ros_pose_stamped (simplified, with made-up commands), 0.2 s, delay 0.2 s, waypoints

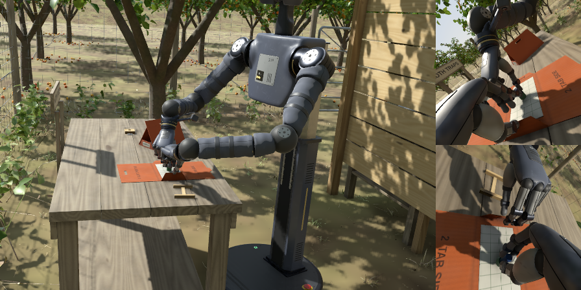R 493 -80 31, -12 -4 -99, 70 71 -11, 3, tips 15 36 124, 23 54 125, 6 54 123, -10 43 56, -22 42 51. L 517 3 49, -6 -44 -90, 7 89 -44, 19, tips 15 -29 125, 24 -63 125, 6 -63 125, -10 -40 66, -21 -39 60. Base. Camera 1237 1400 616, -52 -80 -29, -85 53 7
right_pose: {position: {x: 0.4932, y: -0.0799, z: 0.0314}, orientation: {x: -0.380, y: -0.923, z: 0.041, w: 0.048}}
right_gripper: {position: 0.0027}
right_thumb: {thumb_x: 0.0145, thumb_y: 0.0360, thumb_z: 0.1236}
right_index: {index_x: 0.0235, index_y: 0.0537, index_z: 0.1249}
right_middle: {middle_x: 0.0055, middle_y: 0.0537, middle_z: 0.1226}
right_ring: {ring_x: -0.0098, ring_y: 0.0427, ring_z: 0.0560}
right_little: {little_x: -0.0221, little_y: 0.0421, little_z: 0.0511}
left_pose: {position: {x: 0.5169, y: 0.0030, z: 0.0486}, orientation: {x: -0.042, y: -0.973, z: 0.225, w: 0.020}}
left_gripper: {position: 0.0193}
left_thumb: {thumb_x: 0.0146, thumb_y: -0.0288, thumb_z: 0.1246}
left_index: {index_x: 0.0238, index_y: -0.0630, index_z: 0.1250}
left_middle: {middle_x: 0.0061, middle_y: -0.0632, middle_z: 0.1254}
left_ring: {ring_x: -0.0097, ring_y: -0.0401, ring_z: 0.0659}
left_little: {little_x: -0.0214, little_y: -0.0390, little_z: 0.0597}
base: {forward: 0.0000, left: 0.0000, turn_left: 0.000}

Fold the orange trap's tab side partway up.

right_pose: {position: {x: 0.4920, y: -0.0816, z: 0.0237}, orientation: {x: -0.381, y: -0.922, z: 0.045, w: 0.053}}
right_gripper: {position: 0.0000}
right_thumb: {thumb_x: 0.0192, thumb_y: 0.0511, thumb_z: 0.1186}
right_index: {index_x: 0.0220, index_y: 0.0476, index_z: 0.1226}
right_middle: {middle_x: 0.0056, middle_y: 0.0559, middle_z: 0.1254}
right_ring: {ring_x: -0.0101, ring_y: 0.0421, ring_z: 0.0566}
right_little: {little_x: -0.0217, little_y: 0.0422, little_z: 0.0512}
left_pose: {position: {x: 0.5108, y: 0.0137, z: 0.0582}, orientation: {x: -0.032, y: -0.977, z: 0.208, w: 0.020}}
left_gripper: {position: 0.0194}
left_thumb: {thumb_x: 0.0147, thumb_y: -0.0300, thumb_z: 0.1246}
left_index: {index_x: 0.0238, index_y: -0.0632, index_z: 0.1251}
left_middle: {middle_x: 0.0061, middle_y: -0.0638, middle_z: 0.1250}
left_ring: {ring_x: -0.0098, ring_y: -0.0403, ring_z: 0.0650}
left_little: {little_x: -0.0212, little_y: -0.0391, little_z: 0.0598}
base: {forward: 0.0002, left: 0.0000, turn_left: 0.000}
